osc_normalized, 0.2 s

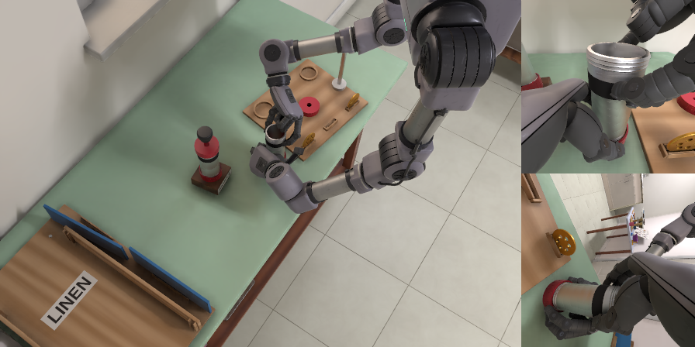R 324 -5 119, 41 50 -76, -79 62 -2, 48, tips 15 12 125, 23 75 125, 5 76 125, -12 43 55, -28 40 51. L 331 -2 20, -33 -52 -79, -84 54 0, 54, tips 15 -11 124, 23 -79 125, 5 -81 125, -12 -43 56, -28 -40 50. Base. Camera 377 876 1419, 0 -51 -86, -100 1 -1

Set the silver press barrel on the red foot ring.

[-0.006, 0.009, -0.005, 0.003, 0.002, -0.424, 0.30, -0.007, -0.093, 0.025, 0.003, 0.049, 0.013, 0.000, 0.055, 0.021, 0.000, 0.000, 0.000, 0.000, 0.000, 0.000, 0.005, 0.006, 0.005, 0.001, 0.002, 0.424, 0.19, 0.000, 0.015, 0.009, 0.000, 0.000, 0.000, 0.000, -0.006, 0.003, 0.000, 0.000, 0.000, 0.000, 0.000, 0.000, 0.000, 0.000, 0.000]
